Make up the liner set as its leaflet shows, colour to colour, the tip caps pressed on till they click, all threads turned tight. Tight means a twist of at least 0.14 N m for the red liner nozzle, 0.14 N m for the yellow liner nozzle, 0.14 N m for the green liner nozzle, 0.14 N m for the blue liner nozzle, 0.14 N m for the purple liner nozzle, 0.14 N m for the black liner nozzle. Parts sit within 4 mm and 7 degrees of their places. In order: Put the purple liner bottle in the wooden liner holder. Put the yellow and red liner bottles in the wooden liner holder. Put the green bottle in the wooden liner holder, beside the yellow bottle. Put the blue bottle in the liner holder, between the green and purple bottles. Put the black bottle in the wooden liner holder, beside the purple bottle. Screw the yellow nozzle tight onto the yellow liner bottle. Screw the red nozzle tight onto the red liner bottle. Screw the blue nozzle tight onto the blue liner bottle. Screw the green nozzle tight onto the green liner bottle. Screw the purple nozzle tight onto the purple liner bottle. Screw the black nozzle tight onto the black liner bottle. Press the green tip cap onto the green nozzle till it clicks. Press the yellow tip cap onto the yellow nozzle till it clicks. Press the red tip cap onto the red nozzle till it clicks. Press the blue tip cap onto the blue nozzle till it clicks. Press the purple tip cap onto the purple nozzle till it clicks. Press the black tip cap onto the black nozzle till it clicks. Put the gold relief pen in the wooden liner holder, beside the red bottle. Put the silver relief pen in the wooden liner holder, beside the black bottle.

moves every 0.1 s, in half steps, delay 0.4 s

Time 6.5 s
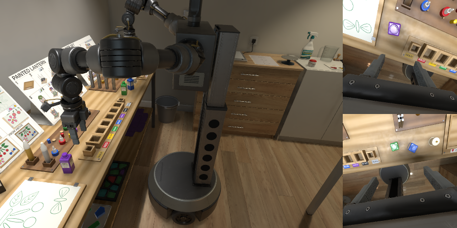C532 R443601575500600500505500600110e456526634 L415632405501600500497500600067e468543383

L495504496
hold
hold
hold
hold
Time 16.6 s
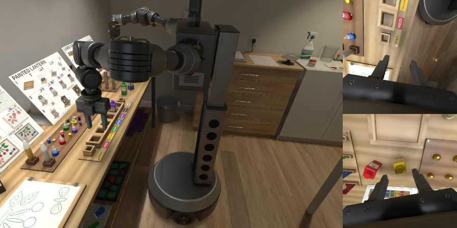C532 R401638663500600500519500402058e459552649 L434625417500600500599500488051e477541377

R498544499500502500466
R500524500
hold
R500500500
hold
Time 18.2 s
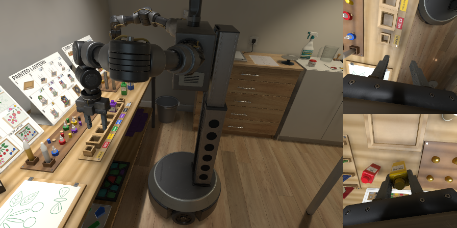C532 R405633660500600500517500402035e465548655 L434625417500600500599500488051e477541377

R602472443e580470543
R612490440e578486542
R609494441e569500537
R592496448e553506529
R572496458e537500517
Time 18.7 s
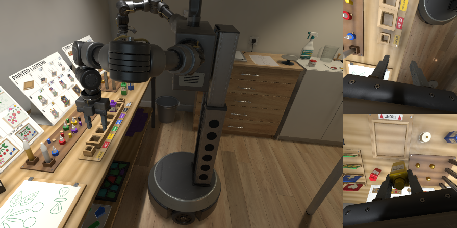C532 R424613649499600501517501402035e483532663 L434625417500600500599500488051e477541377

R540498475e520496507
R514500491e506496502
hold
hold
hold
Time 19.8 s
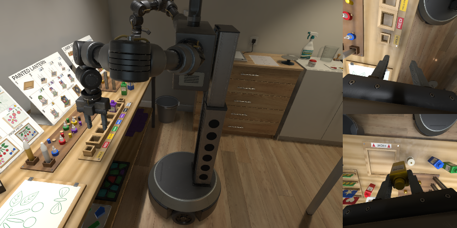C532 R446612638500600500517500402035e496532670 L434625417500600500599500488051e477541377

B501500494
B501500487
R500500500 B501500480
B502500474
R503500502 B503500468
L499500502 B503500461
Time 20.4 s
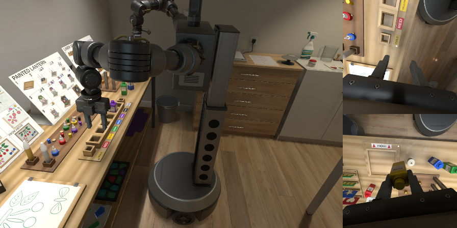C532 R447612639500600500516500401035e498532671 L433625418500600500599500487051e474541378

B503500456
B504500450
B505500446
B505500440
R502500501 L499500502 B505500436
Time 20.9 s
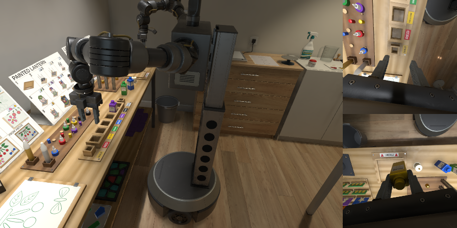C532 R461612649500600500505500400035e517532676 L420625432500600500597500476051e455541389

B505500432
B506500428
B506500423
B507500420
B507500419
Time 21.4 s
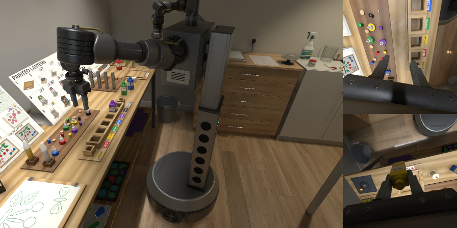C532 R488612665500600500483500402035e550532678 L401625462500600500589500455051e425541413

B507500415
R503498500 B507500414
B507499413
L502498501 B507499412
B507499412
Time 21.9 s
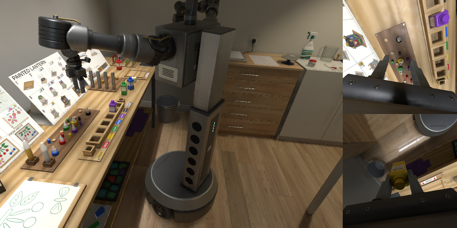C532 R529612675500600500455500411035e592532670 L386625506500600500573500431051e395541453

L500500500 B507499413
B507499415
B507500418
B507500419
B506500423
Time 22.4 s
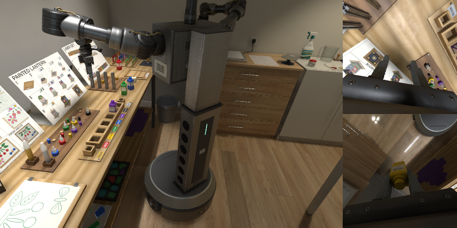C532 R575612673500600500429500430035e634532647 L386625558500600500547500412051e377541505

B506500425
B506500429
B506500433
R499500502 B505500438
L498500499 B505500442
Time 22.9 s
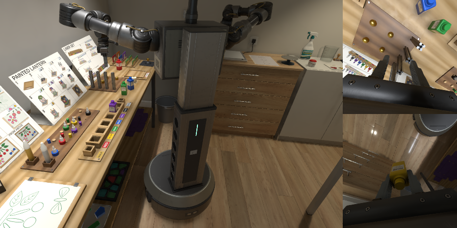C532 R616612657500600500411500454035e664532616 L401625604500600500519500402051e377541555

B504500448
R498498499 B504500454
L498500496 B503500459
B503500465
B503500472
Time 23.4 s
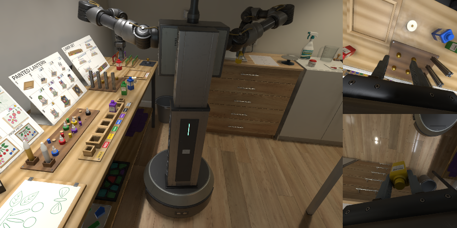C532 R643612637500600500403500476035e679532587 L421625635500600500495500400051e386541592

R499498502 B502500478
B501500485
R497498500 L497500498 B501500492
hold
hold
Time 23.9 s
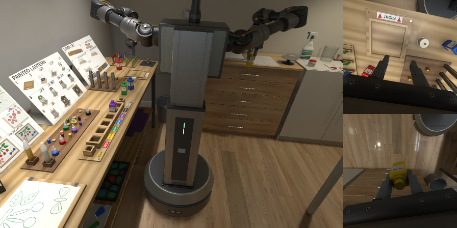C532 R656612623500600500401500489035e685532570 L436625651500600500482500402051e394541611

hold
R500500500
hold
hold
L474502519500506500500
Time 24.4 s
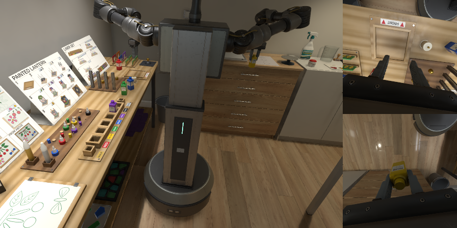C532 R658612621500600500400500492035e685532568 L439625653500600500479500402051e395541613

L448502541500512500504
L425504560500516500500
L410506571500518500506
L402508578500520500500e515498521
L400510581502522501500e525494533
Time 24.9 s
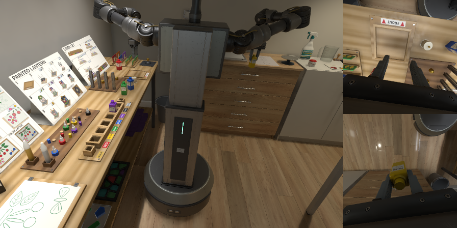C532 R658612621500600500400500491035e685532569 L437625654500600500478500402051e395542613

L404524579502522501500
L413542570502522501500
L429550557503518502500
L445546542503514502500
L471528523e515528523
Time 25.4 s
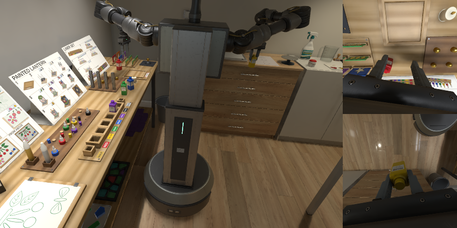C532 R657612621500600500400500491035e685532569 L411627675501600499460500408057e399543619

L490510507500504503500
L500500500
hold
L500502500
L502522504501496498500
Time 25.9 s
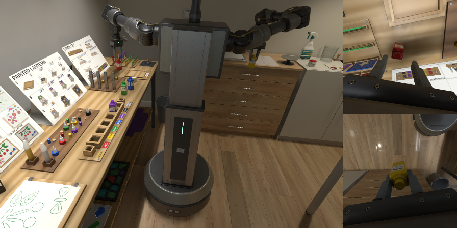C532 R657612621500600500400500491035e685532569 L397637686501600500449500414057e405549628

L503544507501492498500
L501558506500494500500e505542511
L500562503e503544510
L500554500e501538506
L501542498500500500467e501528506
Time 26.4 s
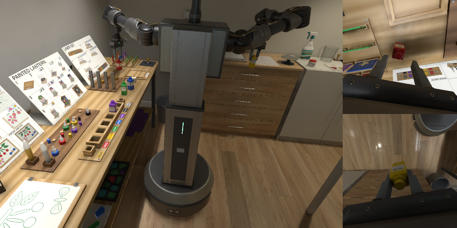C532 R658612621500600500400500491035e685532569 L397640686500600500450500413057e406552629

L501522498e500520503
Le499506502
L500500500
hold
hold
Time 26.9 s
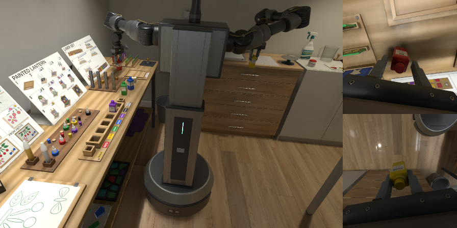C532 R657612621500600500400500491035e685532569 L397653687500600500452500412057e407561631

L500496500
L500474500
L504444498
L519408494
L534382487
L543370484e492426477
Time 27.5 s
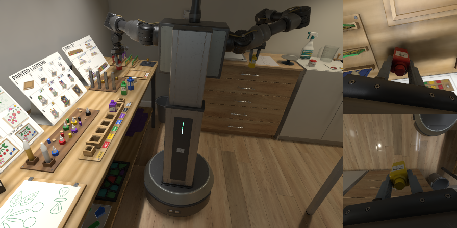C532 R657612621500600500400500491035e685532569 L397653687500600500452500412036e407560630

L552374483e504414481
L574396477e507420480
L595426467e508432481
L616460462e508456489
L628484459e514468501
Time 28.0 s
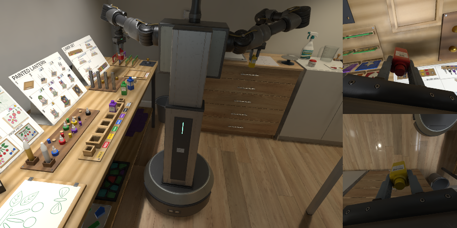C532 R657612621500600500400500491035e685532569 L406623684500600501452501413036e404543624

L632498457e525470510
L634498458e533474519
L636498455e541482529
L633496455e549482535
L635498456e561480542
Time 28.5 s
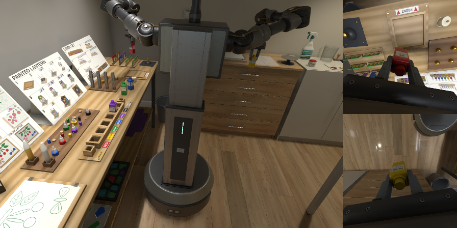C532 R657612621500600500400500491035e685532569 L436613675499600500452500412036e407531623

L636498458e573480545
L635498456e583480545
L632498457e590482543
L618498459e588484536
L596500466
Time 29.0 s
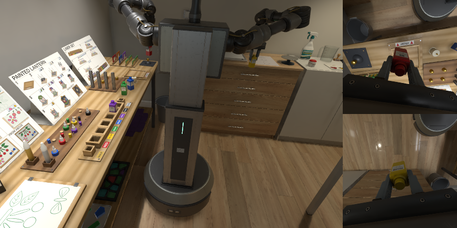C532 R657612621500600500400500491035e685532569 L472612663499600500452500412036e422525632

L553500481
L519500494
hold
hold
hold
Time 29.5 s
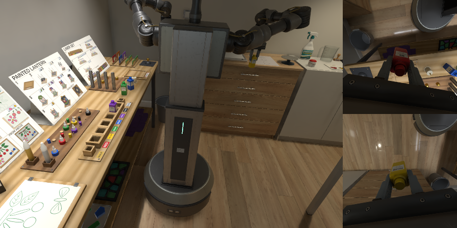C532 R658612621500600500400500491035e685532569 L498612655499600500452500412036e442522641

B498500504
B493500513
B488500524
R495496496 L494498495 B483499535
R494496498 B478499544
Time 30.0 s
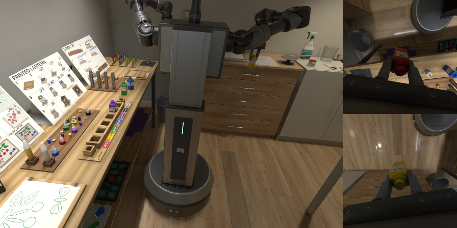C532 R657612621500600500400500491035e685532569 L498612654500600500452500412036e442522640

B474499550
B471498557
R501498498 B468498565
L500498497 B464498570
B462497573
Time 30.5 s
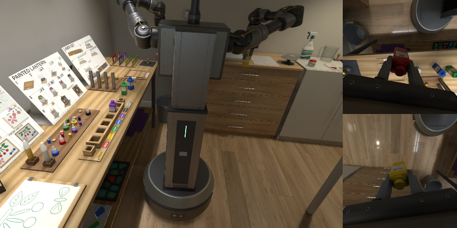C532 R643612627500600500402500478035e678532579 L481612639500600500464500407036e427522617

R500498497 B460497578
L500498497 B460497578
R500500500 B458497580
L501498498 B459497580
B460497578
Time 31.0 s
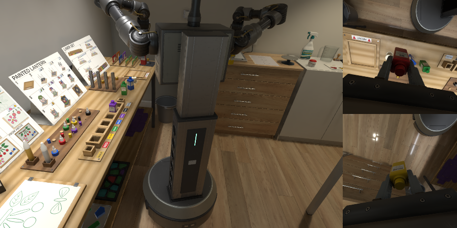C532 R614612634500600500412500453035e661532597 L455612601500600500490500400036e409522566

B461497576
B463497572
B465497568
B469498560
R502500501 B472498553
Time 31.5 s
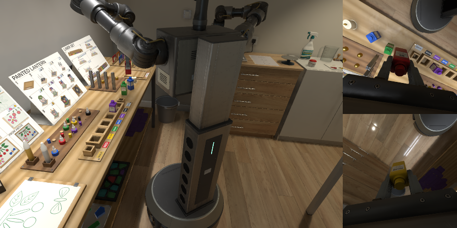C532 R584612632500600500428500431035e641532608 L439612558500600500517500402036e404522517

R503500502 L502500504 B476498546
B480499538
R502500501 B485499528
B490499519
R500502503 L499500504 B495499511
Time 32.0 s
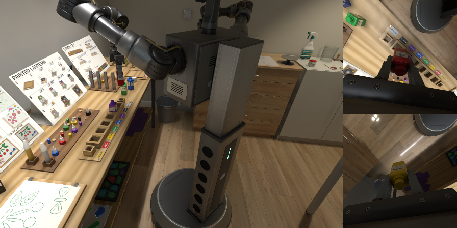C532 R558612623500600500448500415035e616532615 L436612515500600500542500409036e414522462

R500502503 L499500504 B499499507
B500499513
B500499525
R498496496 B500499536
L497498493 B500499546
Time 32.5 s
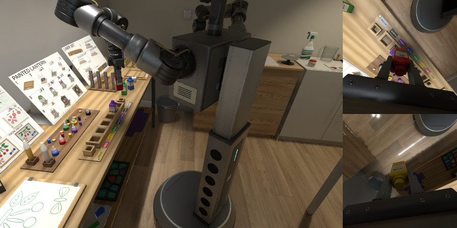C532 R552612620500600500453500412035e611532615 L437612505500600500547500412036e418522450

B500499556
L500500497 B500499563
R497500500 B501499568
B501499575
B500499578
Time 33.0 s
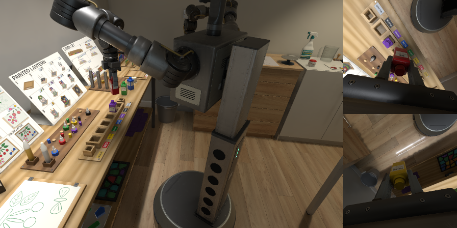C532 R530612618500600500466500406035e589532621 L433612487500600500559500420036e423522430

B500499578
B501499578
B501499575
B500499571
B500499565
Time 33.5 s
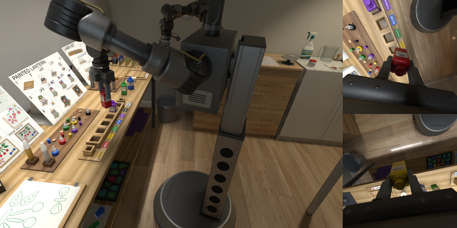C532 R490612604500600500494500400035e546532624 L433612452500600500579500439036e439522394

R503498500 B501499557
B501499551
B501499542
R502500501 B501499530
L500498503 B501499518
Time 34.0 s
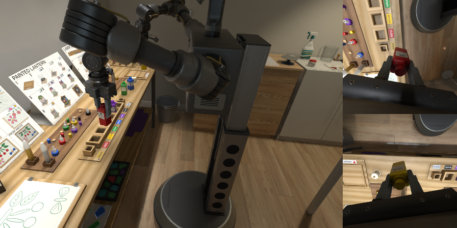C532 R458612582500600500519500402035e506532616 L442612420500600500592500461036e462522366

R502500504
R502498504 L499498504
hold
hold
hold
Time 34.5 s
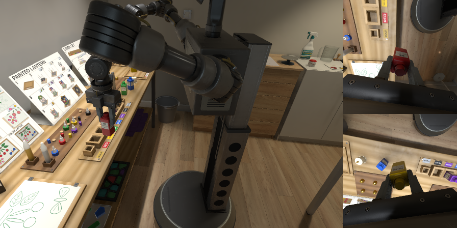C532 R447612572500600500529500404035e492532610 L447612409500600500596500471036e472522357

hold
hold
R502500501
hold
hold
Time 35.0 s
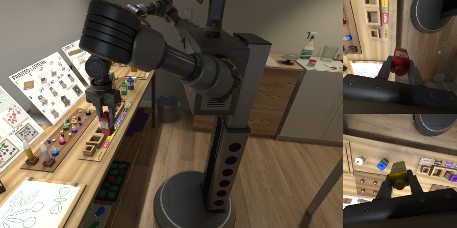C532 R447612572500600500529500404035e492532610 L447612410500600500596500471036e472522358

L498502503 B500500500
L484516518500496500500
L468532538500494500500
L451550558500490500500
L440562573499488502500
L436566579500488503500
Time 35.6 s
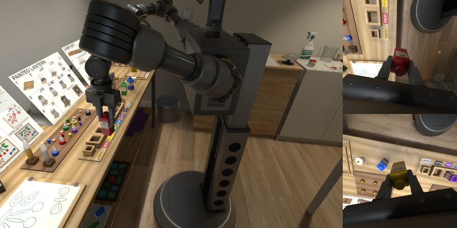C532 R447612572500600500529500404035e492532611 L446612410500600500596500471036e470523359

L434566581500488503500
L437566578502486501500e460552597
L440566573502488501500
L458556551500492503500
L479544526
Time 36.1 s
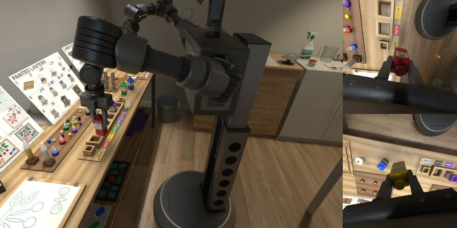C532 R447612573500600500529500404035e492532611 L432627428501600500598499481036e456535380

L493524507
hold
L501498498
hold
L500498500
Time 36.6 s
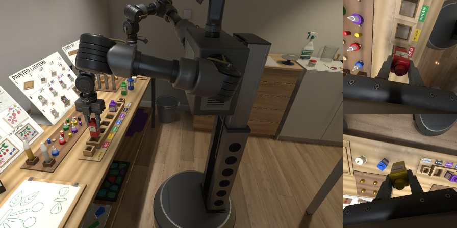C532 R447612573500600500529500404035e493532611 L421642442500600500599500488036e451546395

L499500494
L498504489
L498512489
L499522494
L498530499
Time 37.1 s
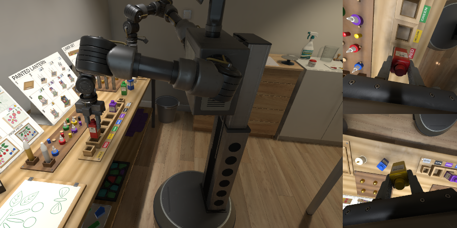C532 R447612573500600500529500404035e493532611 L420642441500600500599500488036e451546395

L500534500
L500532500
L500526500
hold
L503504500
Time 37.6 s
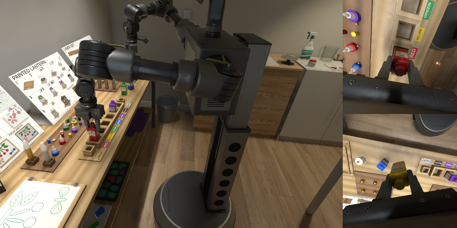C532 R447612573500600500529500404035e493532611 L420648440500600500599500488036e450550394

hold
hold
hold
hold
L500500500500500500515
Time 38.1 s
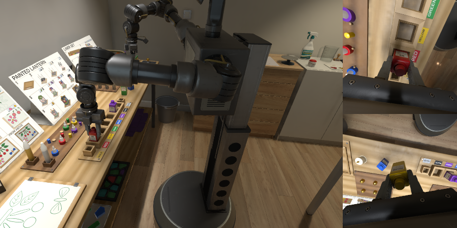C532 R447612572500600500529500404035e493532611 L420652440500600500599500488036e450553395

hold
hold
hold
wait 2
R497500483500496500500 L500488500
R491502451500486500500 L500466500
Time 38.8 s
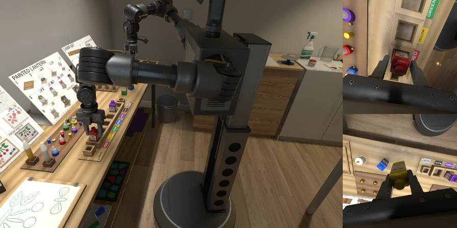C532 R447612573500600500529500404035e493532611 L420652440500600500599500488051e450553395

R482506418500478500500 L505444486
R477508392500470500500 L516432464e515442459
R476512376500466500500 L528436434
R475518371500464500500e414478407 L543454406
R473522373499464502500e419486400 L553472388
R472524374499466502500e425496399 L555476382
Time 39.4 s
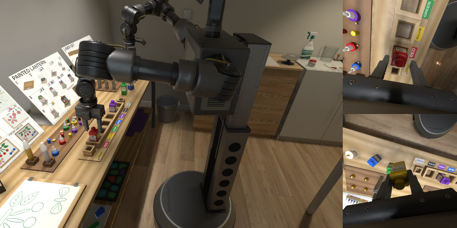C532 R443613557500600500543500410035e481528601 L421642437499600500599501488051e452545390

R474526375499466502500e430504395 L554476384
R476526376499464502500e436508390 L556476385
R474526375499464502500e444512386 L556474385
R472528374500464500500e452516382 L555474382
R472528374500464500500e460520380 L555478379
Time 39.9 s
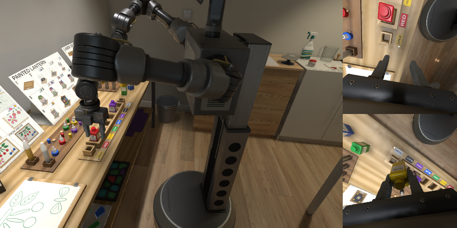C532 R436620523500600501570501428035e460525574 L434633409499600500599501488051e463537361

R473530377499466502500e469524379 L555482379
R473534380499466502500e478526380 L556488385
R473538380499464502500e486532376 L557490383
R473538380499464502500e495536376 L550494393
R473538380499466502500e505538373 L541496412
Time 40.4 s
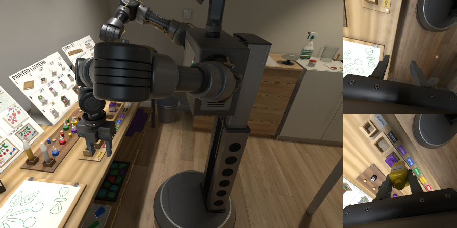C532 R430627493501600501588500452035e449529548 L447627380499600500599501488051e481534338

R475538401499470502500 L529496439
R483540438499482502500 L513498475
R490532476499492502500 L502498497
hold
R498500503
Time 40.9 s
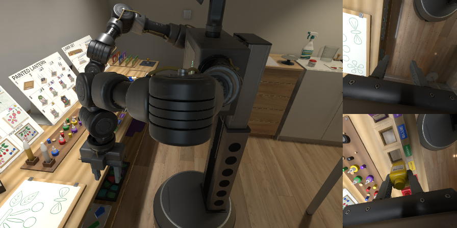C532 R423638459500600501599500485035e447540509 L461625352499600501599501488051e509539318

hold
hold
hold
hold
R498500503
